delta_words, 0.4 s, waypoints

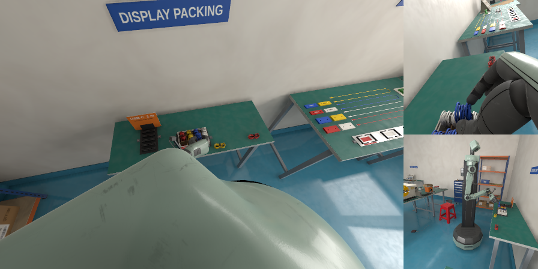R -14 665 385, -4 62 79, 99 -5 9, 16, tips 19 32 148, 20 80 150, 8 54 76, -14 52 67. Base. Head 56 59. Camera 1597, 0 85 52, 100 0 0

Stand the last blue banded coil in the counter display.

R left 8 down 28 near 1 tipaway 2 cw 4 tipleft 6 close 15t501507499i501494498m500499501r500500500 B500500500 E500500
